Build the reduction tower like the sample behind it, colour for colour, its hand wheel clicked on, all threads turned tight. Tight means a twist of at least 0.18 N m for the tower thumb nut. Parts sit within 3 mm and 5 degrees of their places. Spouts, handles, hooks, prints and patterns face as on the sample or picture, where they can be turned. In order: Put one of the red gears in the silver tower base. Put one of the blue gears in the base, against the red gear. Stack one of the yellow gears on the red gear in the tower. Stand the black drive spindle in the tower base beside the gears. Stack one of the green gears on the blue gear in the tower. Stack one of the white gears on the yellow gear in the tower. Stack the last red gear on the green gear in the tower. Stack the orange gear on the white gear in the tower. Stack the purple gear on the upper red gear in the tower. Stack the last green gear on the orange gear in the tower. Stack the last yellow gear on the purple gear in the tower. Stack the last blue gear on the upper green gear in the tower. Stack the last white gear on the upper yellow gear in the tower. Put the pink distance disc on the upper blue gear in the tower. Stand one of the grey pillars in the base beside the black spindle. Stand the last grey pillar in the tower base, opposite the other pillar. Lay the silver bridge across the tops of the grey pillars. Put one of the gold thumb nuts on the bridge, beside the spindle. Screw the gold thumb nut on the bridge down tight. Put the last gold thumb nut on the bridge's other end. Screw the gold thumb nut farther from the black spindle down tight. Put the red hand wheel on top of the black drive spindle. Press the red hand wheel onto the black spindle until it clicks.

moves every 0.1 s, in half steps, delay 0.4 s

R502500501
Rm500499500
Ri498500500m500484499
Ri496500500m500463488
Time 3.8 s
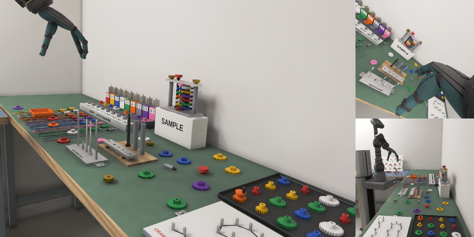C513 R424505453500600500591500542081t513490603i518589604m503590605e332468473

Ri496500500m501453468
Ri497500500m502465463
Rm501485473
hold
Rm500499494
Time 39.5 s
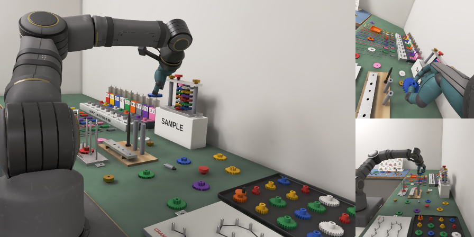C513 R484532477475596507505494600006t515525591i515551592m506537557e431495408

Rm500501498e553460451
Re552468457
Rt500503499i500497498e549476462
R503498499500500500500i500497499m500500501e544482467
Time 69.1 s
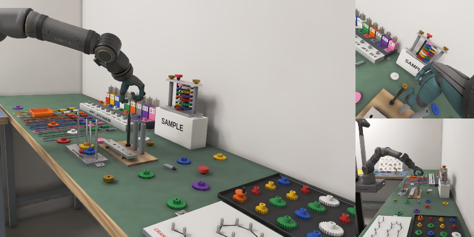C513 R465543492488596525579494562013t514522590i514557592m506537562e375490454

R488514505
R487518507
R494518503
R497514501
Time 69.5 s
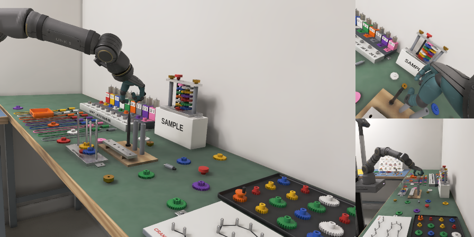C513 R465543492488596525579494562013t514522590i514557592m506537562e375490454

hold
R501504498
hold
hold
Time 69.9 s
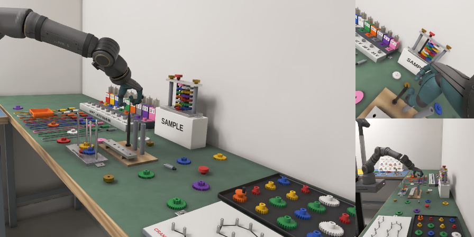C513 R463546493488596525578494562013t514522590i514557592m506537562e374489454

hold
hold
R500504504498508499500
R502512510498516499500
R501526512500522500500
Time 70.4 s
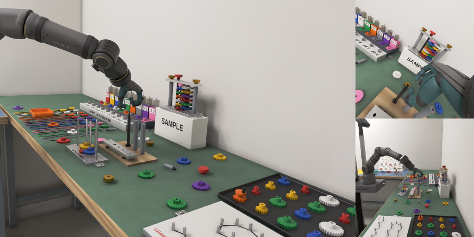C513 R463547493488596525578494562013t514522590i514557592m506537562e374489454

R501538512500524500500
R501548507
R502550505t500502500i500497500
R501544503500502500500t501504500i501495500
R500532500i501495500
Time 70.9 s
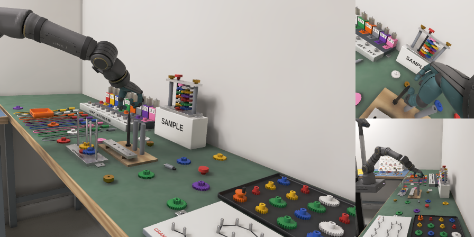C513 R463549494490596525583494555013t514522590i514557592m506537562e373488455

R500516500t500503500i500495500
R500506500t500502500i501495500
Rt500502500i501495500
Rt500502500i501495500
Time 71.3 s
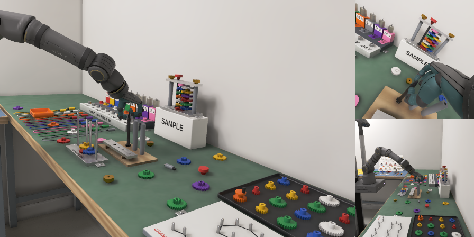C513 R464558496491596526587495549010t514523590i515554592m506537562e373489456

Rt500503500i500495500
Rt500500499i500498499
R500500500t500502498i500497497m500500498
Rm500500497
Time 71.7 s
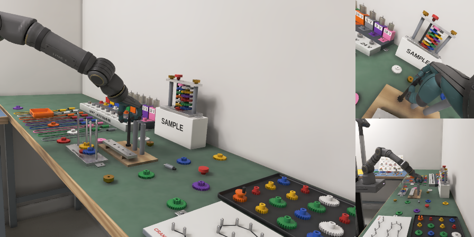C513 R463560496492596526587494549004t515527590i516548592m506537562e374490456

Rt501505498i501496498
R500498500m500500497
R500490500
R500480500m500500497
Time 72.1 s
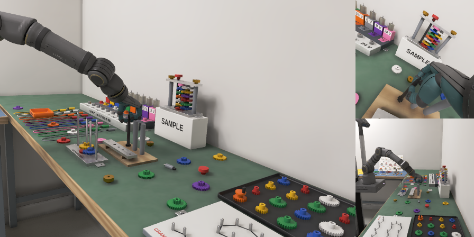C513 R463560496492596526587494549003t515526590i516546592m506537561e374490456

R500462500
R496450498
R486456493500496500500m500500498
R472470485499488502500
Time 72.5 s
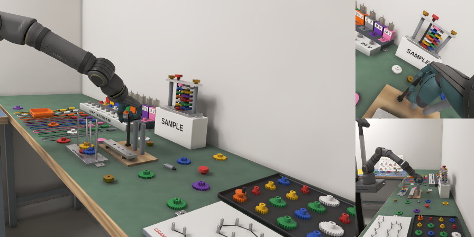C513 R463560496492596526587494549002t515527590i516546592m506537558e374489456

R449486476499478502500
R427494466500470500500
R406500455500462500500
R393502451500456500500
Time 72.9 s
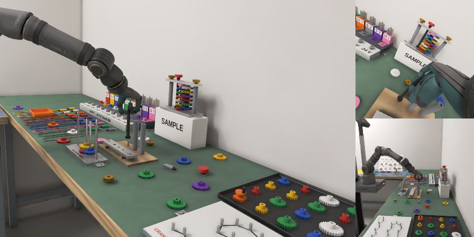C513 R463552495492596526587494550002t515527590i516546592m506537555e371487456

R394502451499456502500
R407502458499460502500
R429502467499468502500
R448502475501476503500
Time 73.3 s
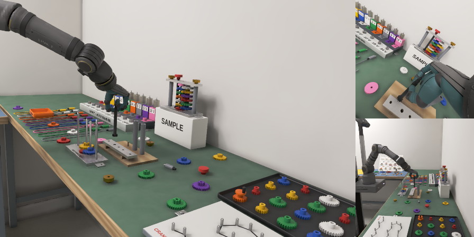C513 R451551490488596523577494563002t515527590i516546592m506537554e365481451

R467500485501486503500
R482500491499492502500
R491500495
R496500498500498500500
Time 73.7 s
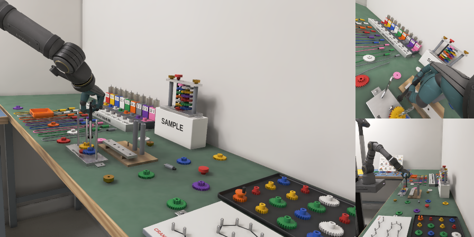C513 R433551482483596520560495580002t515527590i516546592m506537554e358476446

hold
hold
hold
hold
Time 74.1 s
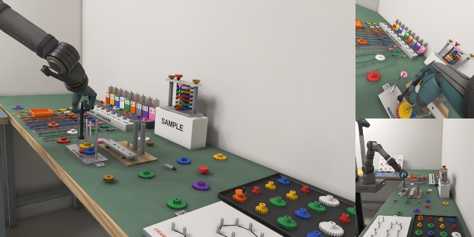C513 R429551480480596518554495584002t515527590i516546592m506537554e356475445

hold
R503500499
R505502498498502499500
R506502497499504497500
R508502497497506496500
R505504498
R504508500
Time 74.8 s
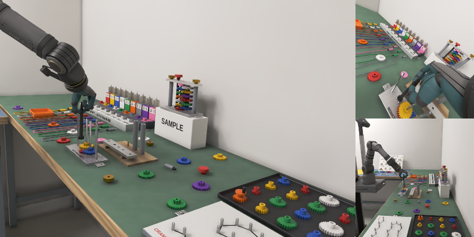C513 R429551480481596518554495584002t515527590i516546592m506537554e356475445

R503510499
R501512498
R500512500
R500512500
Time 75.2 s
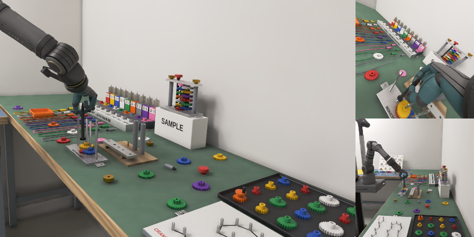C513 R430552479483597518556495583002t515527590i516546592m506537554e355474445

R500512500
R500512500
R500512500
R500512500
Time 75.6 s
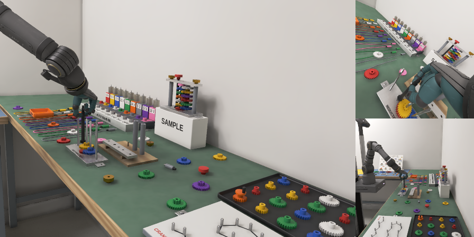C513 R430554479483597518556495583002t515527590i516546592m506537554e356475445

R500512500
R502512501
R502512501
R500512500
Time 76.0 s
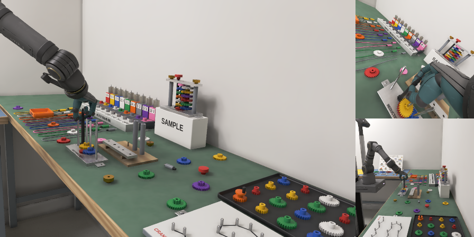C513 R430556479483597518556495583002t515527590i516546592m506537554e357475445

R500510500
hold
hold
hold
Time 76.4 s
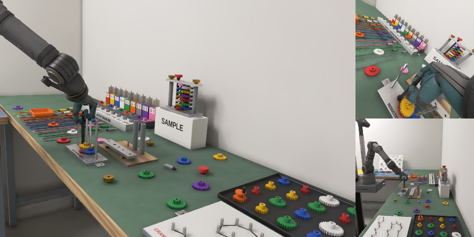C513 R430559479483597518556495583002t515527590i516546592m506537554e358476445

Rt500502499i500498499
R500498500t499500500i500499500
R500496500t500499500i500501500
R500494500t500498500i500502500
R500482500t500497500i500503500
R502464501t500497500i500503500
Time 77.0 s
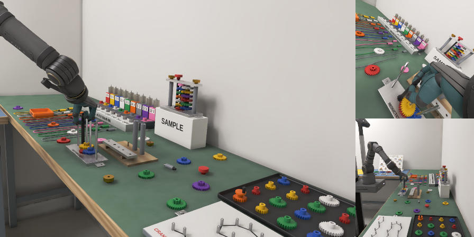C513 R430560479483597518556495583002t515527590i516546592m506537554e359476445

R503436499t500496500i499508500m500500503
R506418497500502500500t500499500i499505500m500500505
R516428486500506500500t499497500i498508499m500499506
R532450474500514500500m500500505
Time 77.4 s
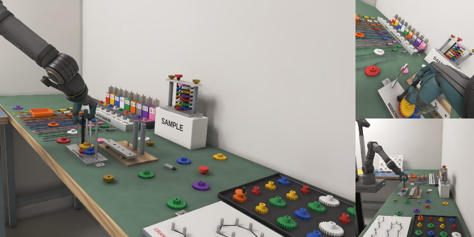C513 R430558479483597518556495583006t515524590i516549592m506537554e358476445

R558478454502524501500
R584496435502532501500i500501500
R606512418502540501500
R618524408500544500500
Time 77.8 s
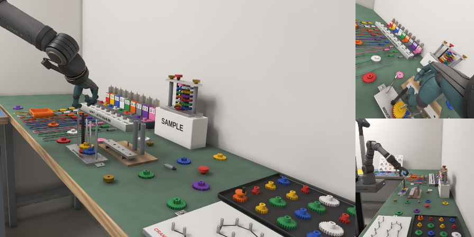C513 R432545478483597518558495581013t514521590i514557591m506536560e354474445

R620538405500548500500
R620548405500548500500
R616560407501548498500
R611570414501548498500e572578488
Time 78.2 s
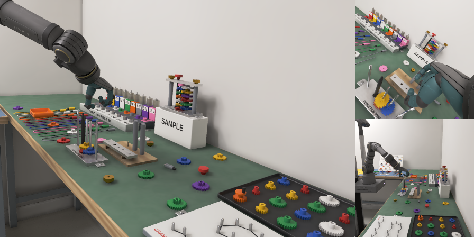C513 R447544466487597522573495568016t514520590i514559591m506537562e360477443

R593580427501546498500
R574586444498542499500
R548584464498536499500
R526574480499528497500
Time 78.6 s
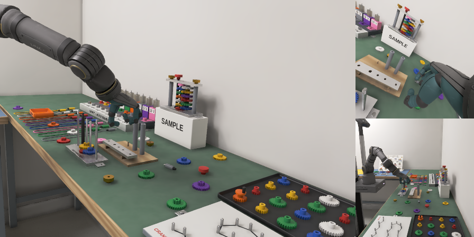C513 R468553449493596525590495544016t514520590i514559591m506537562e374488440

R511554492499520497500
R504534497
R500516500500506500500
R499508502500504500500
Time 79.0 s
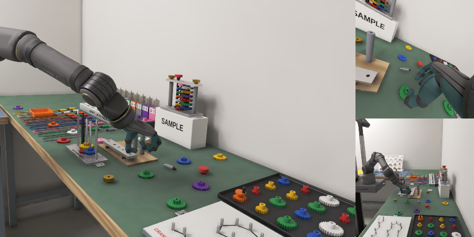C513 R481568439499597526598495520016t514520590i514559591m506537562e384500439

hold
hold
hold
hold
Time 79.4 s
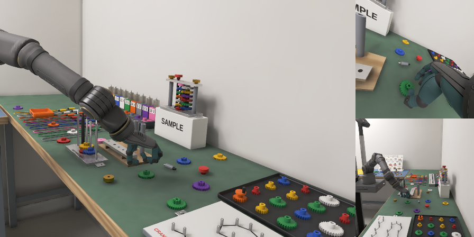C513 R482574439502596526599495513016t514520590i514559591m506537562e385502439

hold
R505506503500498500500
R511516506
R514526507
R514530507500498500500t500502500i500498500
R509530505t501505500i501496500
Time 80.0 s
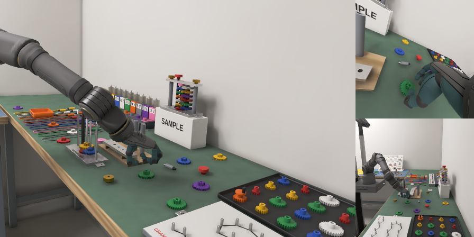C513 R482574439502597526599495513016t514520590i514559591m506537562e385502439

R504526502i501495500
Ri501496500
R500506500t500502500i500496500
Ri500496501
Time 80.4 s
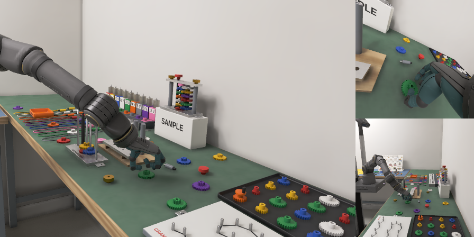C513 R484579440501597526599495514014t514520590i514558591m506537562e387506439

Rt500502501i500500501
Rt500499500i500499499
Rt500501499i501497497m500500499
Rt500502499i501495497m500500497
hold
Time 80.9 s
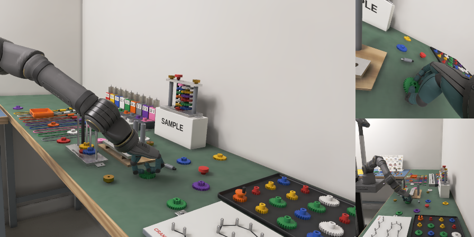C513 R484581440501597526599495514007t515525590i515552592m506537562e388508438

Rt500503500i500496499m500500497
R500500500m500500497
R500492500
R500480500m500500497
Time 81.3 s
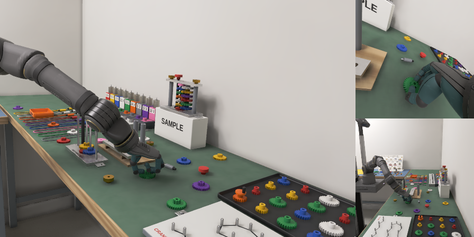C513 R484581440501597526599495514006t515526589i515551591m506537561e388508439

R499454502
R498430504498500499500t500502500i500498500m500500498
R494412508498498499500m499500500
R490406515500496500500m500500501
